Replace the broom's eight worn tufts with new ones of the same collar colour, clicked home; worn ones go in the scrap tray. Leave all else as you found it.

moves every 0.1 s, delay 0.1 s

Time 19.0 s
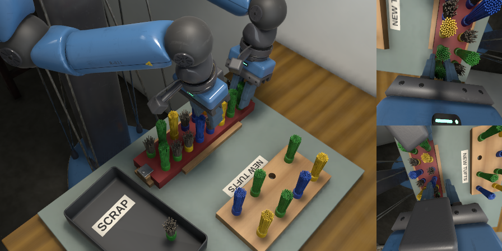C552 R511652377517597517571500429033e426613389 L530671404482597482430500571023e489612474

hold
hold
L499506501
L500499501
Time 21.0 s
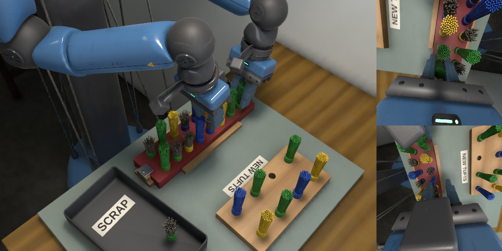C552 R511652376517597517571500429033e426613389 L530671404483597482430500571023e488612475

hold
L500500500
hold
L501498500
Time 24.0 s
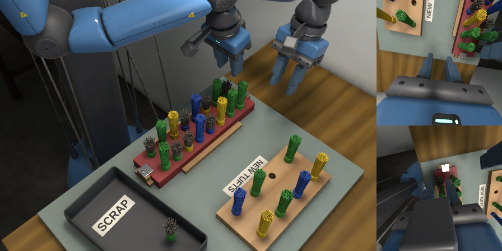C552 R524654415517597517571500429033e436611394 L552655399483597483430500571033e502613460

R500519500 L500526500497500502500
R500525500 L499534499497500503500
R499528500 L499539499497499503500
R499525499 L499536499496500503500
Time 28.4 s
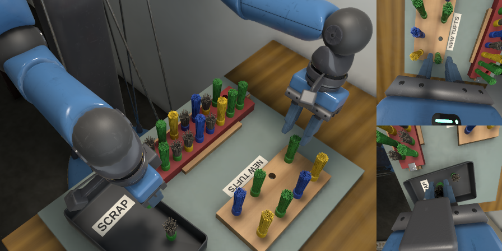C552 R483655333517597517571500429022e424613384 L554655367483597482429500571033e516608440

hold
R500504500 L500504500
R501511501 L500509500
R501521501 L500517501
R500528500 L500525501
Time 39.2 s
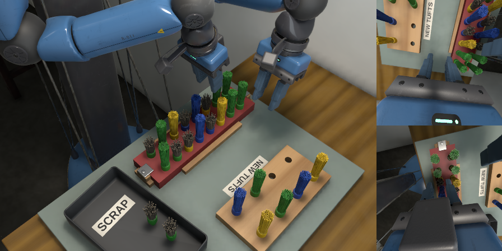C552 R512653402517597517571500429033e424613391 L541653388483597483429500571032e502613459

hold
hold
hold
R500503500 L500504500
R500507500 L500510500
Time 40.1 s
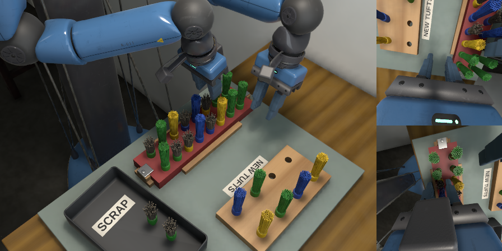C552 R512662402517597517571501429033e423613391 L541666388483597483429500571032e501613460

R500525499 L500537500
R500519499 L500529500
R500513500 L500520500
R500508500500501499467 L500512500
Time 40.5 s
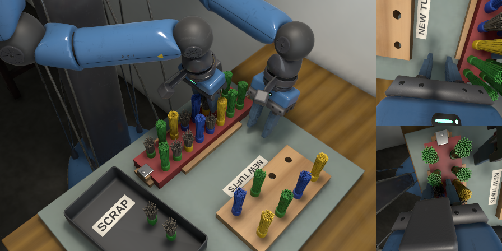C552 R512671402517597517571501429033e422613391 L541679388483597483429500571032e501613459

R500503500 L500509500
R499501500500500500500 L500508500
L499506500
L499505500
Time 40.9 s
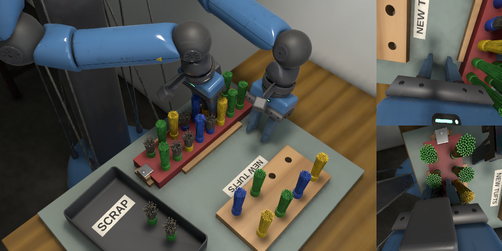C552 R512672402517597517570500429025e422613391 L541682388483597483429500571032e501613459

L499507500
R501499500 L499509500
R501496500
R501492500
R501488500
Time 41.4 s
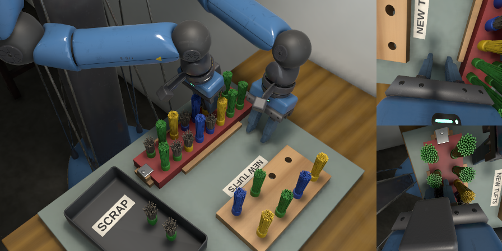C552 R512672402518597517570500429022e422613391 L541682388483597483429500571033e502613459

R501482500
R501472500 L499506500
R499468500 L499502500
R500465499 L499493500
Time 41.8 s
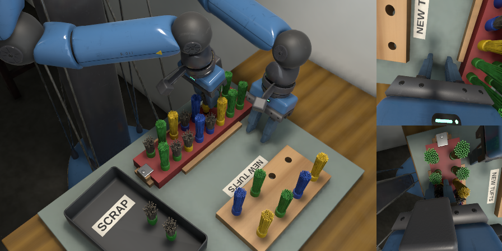C552 R512663402518597517570500429022e422613391 L541682388483597483429500571032e502613459

R500459498 L499482499
R496463492 L500468499
R490472484 L500458500
R482484472 L500453500
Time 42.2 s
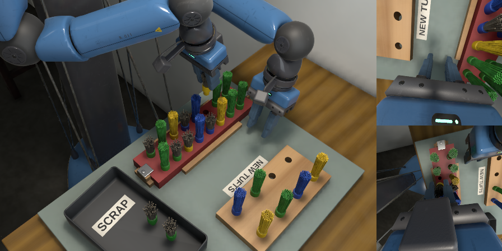C552 R510647398518597517570500429022e423613391 L541669388483597483429500571032e501613460

R476494461 L501453497
R473499456 L509462488
R473500454 L517474478
R474501454 L525487468
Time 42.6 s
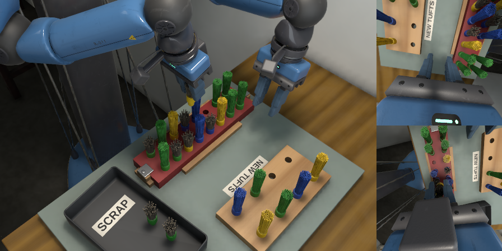C552 R500645383518597518570500429022e415613392 L544654384483597482429501571032e506612454

R473502455 L530496461
R473501455 L533499459
R473502455 L532499460
R473508456 L528501464
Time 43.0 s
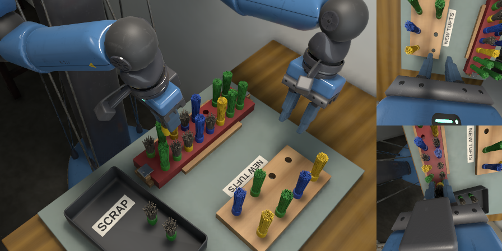C552 R488645363518597518570500429022e414613394 L557652367482597483429500571032e519606437

R474514458 L524504469
R477518463 L516506480
R481518469 L508507490
R487514478 L503505497
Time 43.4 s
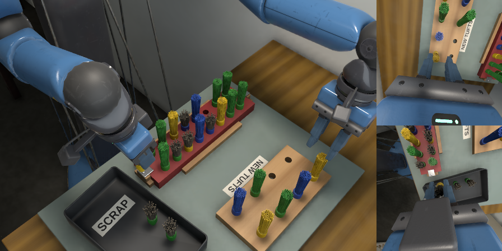C552 R476652345518597518570500429022e416613394 L566655355482597483429499571032e526601428

R493508487
R496504494
hold
hold
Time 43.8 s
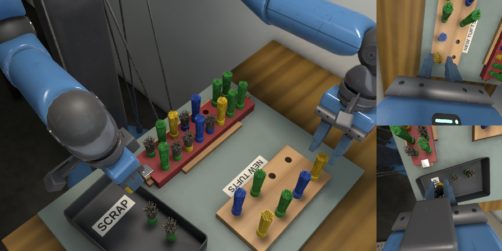C552 R474655341518597517570500429022e416613393 L566655355483597483429500571032e526600428

hold
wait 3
R501499500
hold
hold
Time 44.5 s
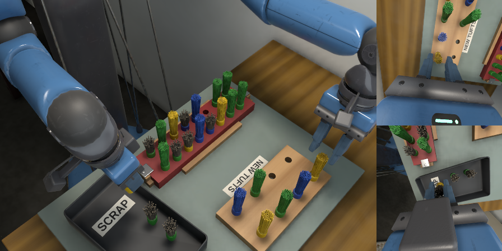C552 R474654341517597517570500429022e416613393 L566655355483597483429500571032e526601428

hold
R501505500 L500504500
R501511500 L500510500
R500520500 L500518500
R500528500499500500500 L500524500
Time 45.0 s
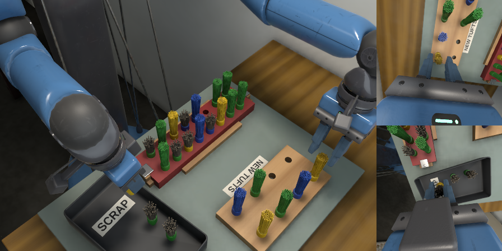C552 R474660341517597518570500429022e416613393 L566659355483597483429500571032e526600428

R500531500 L500528500
R500529500 L500527500
R500521500 L500520500
R500512500500500500511 L500512500500500500468
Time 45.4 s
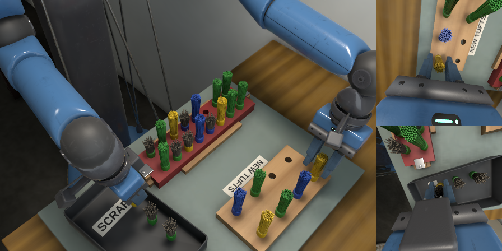C552 R475671341517597517570500429022e416613394 L566670355483597483429500571032e527600427

R500505500 L500506501
hold
L500500500
hold
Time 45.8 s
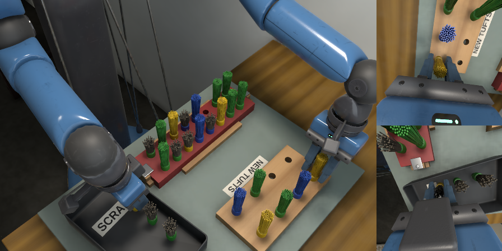C552 R475673341517597517570500429033e416613394 L566672355483597483429500571026e527599427

hold
L500499500
R500498500 L500495500
R500495500 L499489501
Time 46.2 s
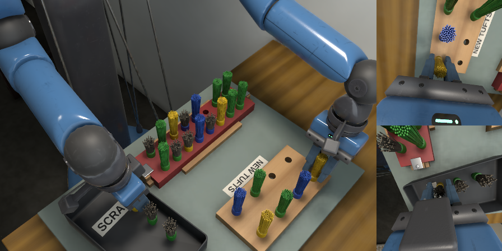C552 R475673341517597517570500429033e416613394 L566672355483597483429500571025e527600427

R499491501 L499481500
R499488501 L500473500
R500484500 L500462500
R500480500 L498455502
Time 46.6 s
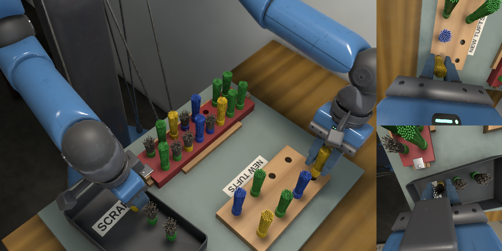C552 R474668341517597517570500429033e416613394 L566659355483597483429500571025e526600428

R501476501 L493458505
R502473503 L486466511
R505475507 L475479520
R508479510 L464490527
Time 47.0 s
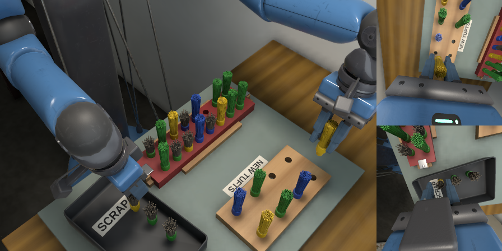C552 R475658342517597517570500429033e416613394 L562645359483597483429500571025e522604432

R512485515 L459497531
R515490518 L458500532
R517495521 L458501532
R518498522 L459501531
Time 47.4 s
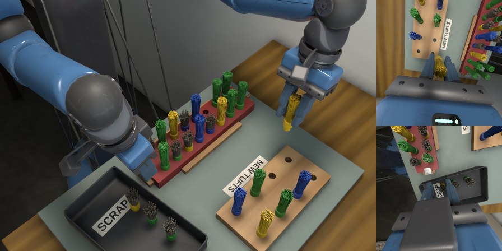C552 R481652349517597517570500429033e416613393 L544644372483597483429500571025e509611447

R519500523 L459501531
R519500523 L459501532
R519500523 L459500532
R518500522 L460500531
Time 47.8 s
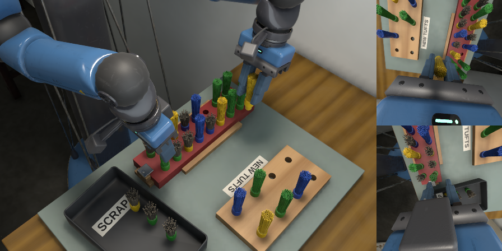C552 R489652359517597517570500429033e416613393 L526644387483597483429500571025e497613464

R516499520 L464500528
R514499517 L470500524
R511500514 L479500516
R509500510 L487501509500500500500
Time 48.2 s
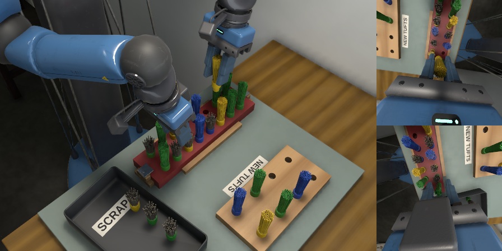C552 R496652367517597517570500429033e417613392 L512644398483597483429500571025e491612479

R506500506 L494500504
R504500504
hold
hold
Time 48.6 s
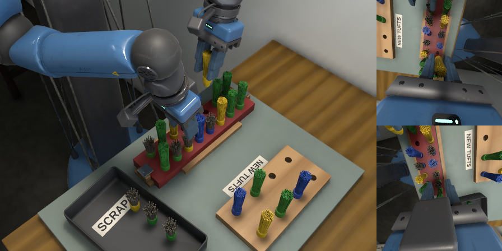C552 R499652370517597517570500429033e418613391 L509644400483597483429500571025e491611480

L500500500
hold
hold
L500505501
L501513501
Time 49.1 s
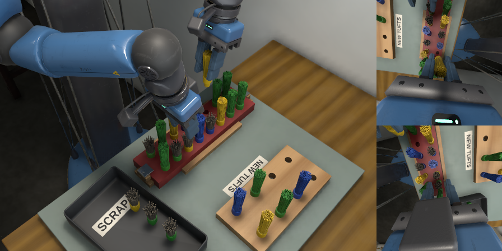C552 R499652370517597517570500429033e418613391 L510645400483597483429500571025e490611481

L501523501
L500532500
L500537500
L500536500
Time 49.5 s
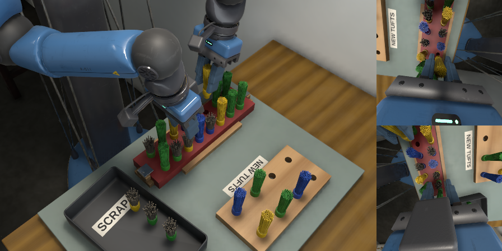C552 R499652370517597517570500429033e418613391 L510660400483597483429500571025e489611483

L500528500
L500519501
L500512501
L500508500
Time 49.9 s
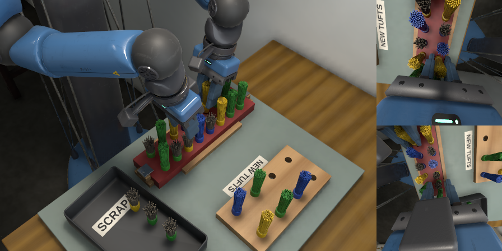C552 R499652370517597517570500429033e418613391 L510668400483597483429500571025e489611484

L500504500
hold
hold
L500503500
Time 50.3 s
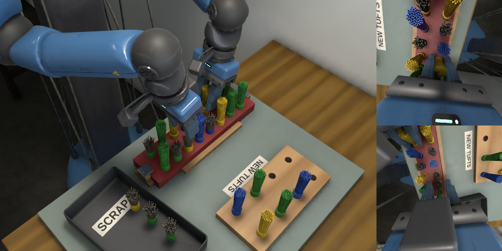C552 R499652370517597517570500429033e418613391 L510669400483597483429500571025e489611484

L500506500
L499507500
L499507500
L499510500
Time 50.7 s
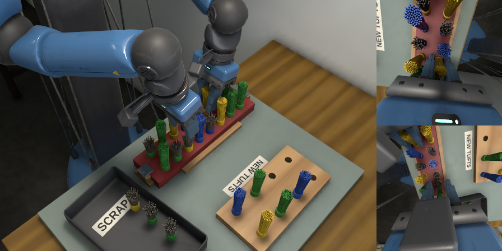C552 R499652370517597517570500429033e418613391 L510670400483597483429501571025e489611484

L499513500
hold
L500513501
hold
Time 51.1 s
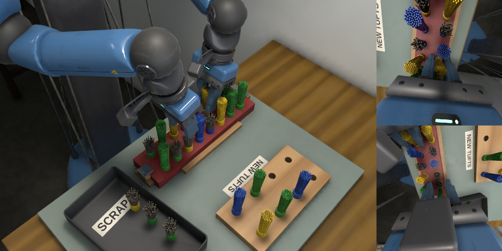C552 R498652370517597517570500429033e417613391 L509671400483597482429501571025e489611484

hold
L500514501
L500515501
hold
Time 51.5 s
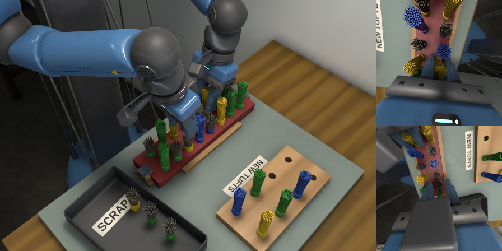C552 R499652370517597517570500429033e418613391 L510671400482597482429501571025e489611484

hold
L500507501
L501500502
L501498502
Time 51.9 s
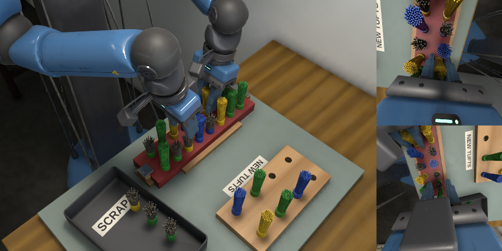C552 R499652370517597517570500429033e417613391 L510671400483597482429500571025e489611484

L500498501
hold
hold
L500500501500500500500
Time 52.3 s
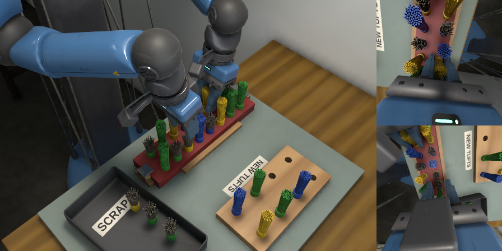C552 R499652370517597517570500429033e418613391 L510671400483597482429500571025e489611484

hold
hold
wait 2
L500500500
hold
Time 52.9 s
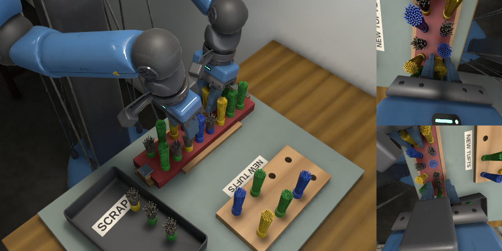C552 R499652370517597517570500429033e418613391 L510671400483597482429500571025e489611484

hold
L500500501500500500510
L500500501500500500507
hold
hold
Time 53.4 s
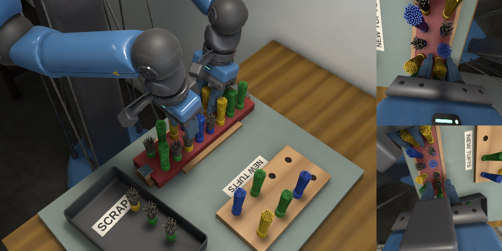C552 R499652370517597517570500429033e418613391 L510671400483597483429500571035e489611484

hold
L500495500
L500488500
L500478500501500500500
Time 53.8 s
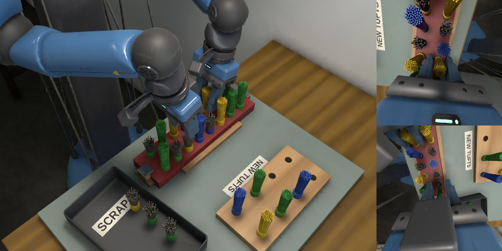C552 R499652370517597517570500429033e418613391 L510667400483597483429500571032e489611484

L500467500
R501500502 L503464499
R504499505 L508468496
R509499510 L521477491
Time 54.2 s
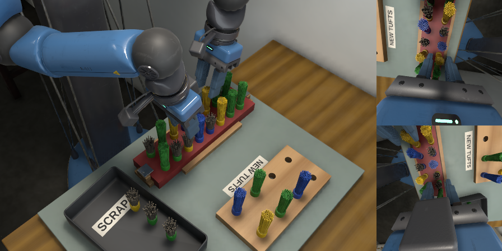C552 R499652371517597517570500429033e418613391 L511654400483597483429500571032e490611481

R514499516 L536488485
R519498523 L546496482
R523498528 L550499480
R523500527 L548501481
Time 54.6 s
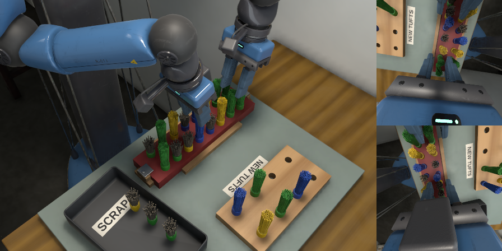C552 R509651382517597517570500429033e422613390 L533651391483597483429500571032e496613466

R520502524 L543503483
R514504517 L532505488
R507505510 L519507493
R502504504 L508506497
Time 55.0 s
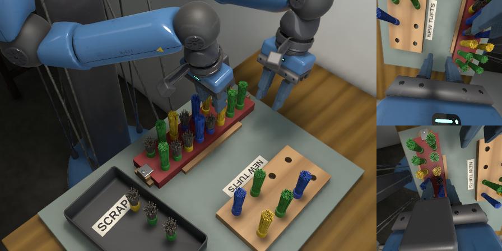C552 R514653388517597517570500429033e427613390 L544653386482597483429499571032e504613456

hold
hold
R500500500
hold
